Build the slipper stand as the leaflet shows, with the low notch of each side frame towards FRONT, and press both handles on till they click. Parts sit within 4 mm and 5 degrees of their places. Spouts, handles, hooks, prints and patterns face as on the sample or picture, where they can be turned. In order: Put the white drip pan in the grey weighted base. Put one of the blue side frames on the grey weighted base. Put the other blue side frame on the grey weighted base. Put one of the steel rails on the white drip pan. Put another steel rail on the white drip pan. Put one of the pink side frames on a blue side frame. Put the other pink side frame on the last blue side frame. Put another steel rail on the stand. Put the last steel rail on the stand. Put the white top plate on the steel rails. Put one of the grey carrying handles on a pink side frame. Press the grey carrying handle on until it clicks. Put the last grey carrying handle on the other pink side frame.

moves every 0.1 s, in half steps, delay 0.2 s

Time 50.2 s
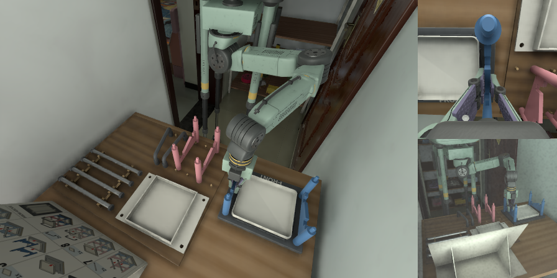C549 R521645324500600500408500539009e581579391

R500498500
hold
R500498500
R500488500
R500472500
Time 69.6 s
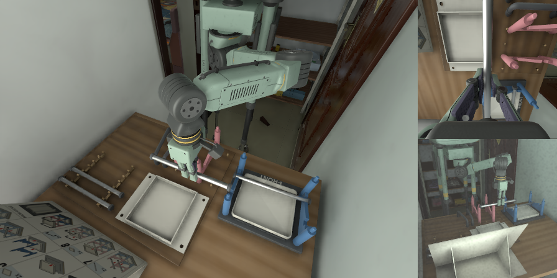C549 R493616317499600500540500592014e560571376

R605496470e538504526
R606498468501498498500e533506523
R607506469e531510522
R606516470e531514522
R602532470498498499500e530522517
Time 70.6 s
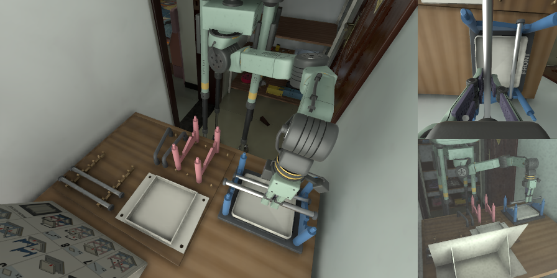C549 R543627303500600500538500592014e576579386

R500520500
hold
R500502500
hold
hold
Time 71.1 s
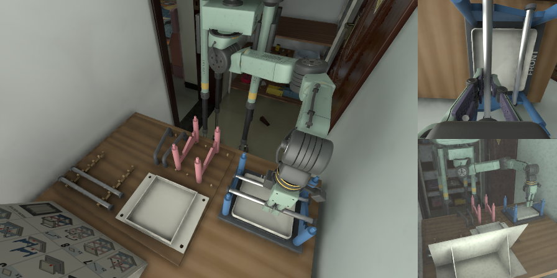C549 R545635303500600500538500592014e577584386

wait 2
R500500500
R500504500
R500508500
R500510500
R500512500
R500512500
R500510500
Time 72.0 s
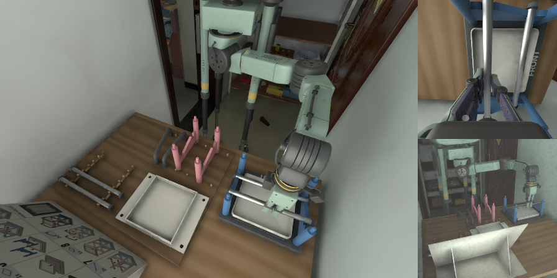C549 R544637303500600500538500592014e578585386

R500510500
R500512500
R500512500
R500508500
hold
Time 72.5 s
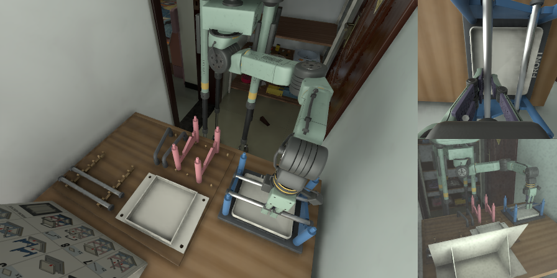C549 R544640303500600500538500592014e578587386

hold
R500502500500500500513
hold
hold
hold
hold
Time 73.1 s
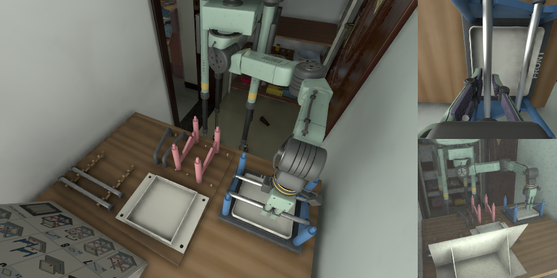C549 R544641303500600500538500592024e578587386

hold
R500494500
R500482500
R496464504500502500500
R488452514500506500500e501472507
R472452533500520500497e508470515
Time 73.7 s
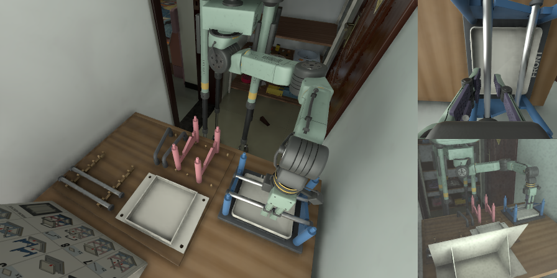C549 R544638303500600500539500592027e578586386

R453460555500540500500e514476521
R439472568500554500500e518486522
R439484568502560501500e514496516
R441492564502564501500e512502513
R445496562502566501500e507502508
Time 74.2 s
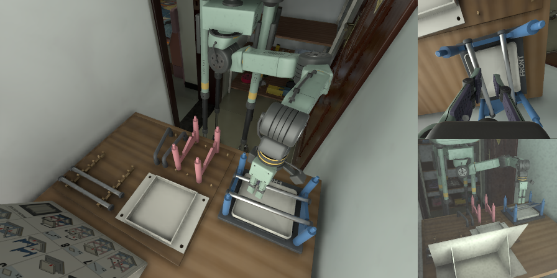C549 R532627317500600499570500572024e581580391

R446496558502566501500
R446494558502568501500
R448496559502566501500e499506497
R445496560500566500500e499504497
R445496562500564500500e496498496
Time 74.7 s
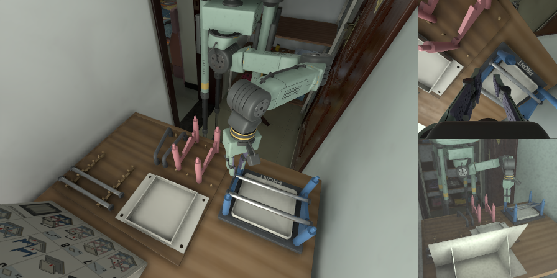C549 R519626331500600500597500524024e583581393

R441498564502564501500e492476498
R440500566502558501500e490474497
R445506562502546501500e487492489
R457512546502532501500
R476518526502516501500
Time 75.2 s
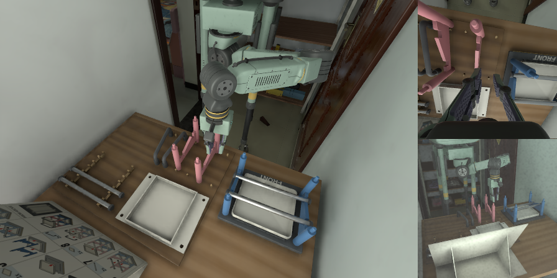C549 R502626350500600499593499463024e581578392

R490516511
hold
R500502500
hold
hold
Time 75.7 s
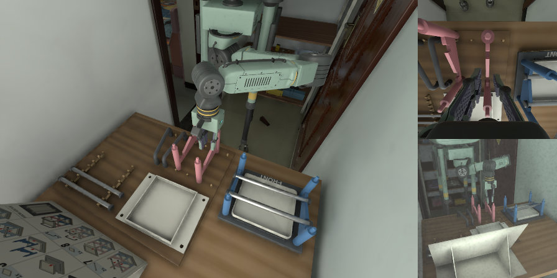C549 R498629354500600500590500457024e580580390

hold
R500510500
R500522500
R500540500
R500556500e506520501
R500564500
R502560501
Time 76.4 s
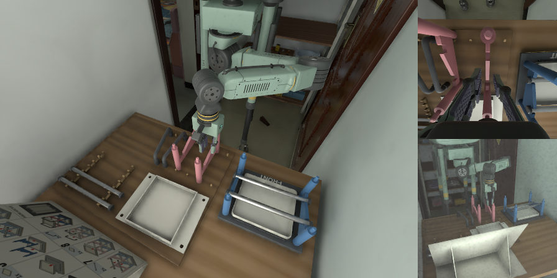C549 R498637354500600500590500457024e581584390

R500546500
R500528500
R499514502
hold
hold
